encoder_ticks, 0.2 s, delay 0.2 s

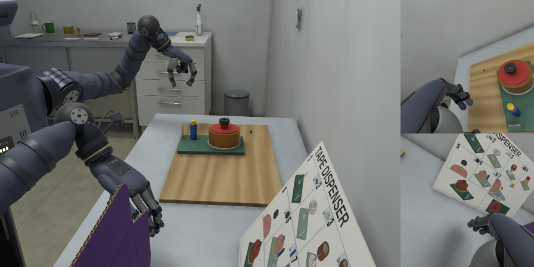R joints 78 27 -65 110 -131 102 -110, 539 -61 118, 0 0 -100, 100 0 0, 96, tips 15 -12 123, 21 106 124, 4 106 125, -13 107 122, -28 104 102. L joints -27 76 74 121 66 -115 46, 331 541 223, -1 0 -100, -71 -71 1, 40, tips 15 -19 124, 24 -74 126, 6 -74 125, -10 -40 66, -21 -39 60. Torso joints 552. Base. Camera 918 -535 556, -40 83 -40, 90 43 -1
2939,2352,1306,3304,560,3207,791,96,15,-12,123,21,106,124,4,106,125,-13,107,122,-28,104,102,1736,2908,2892,3424,2796,734,2576,40,15,-19,124,24,-74,126,6,-74,125,-10,-40,66,-21,-39,60,552,0,0,2048

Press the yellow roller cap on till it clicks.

done
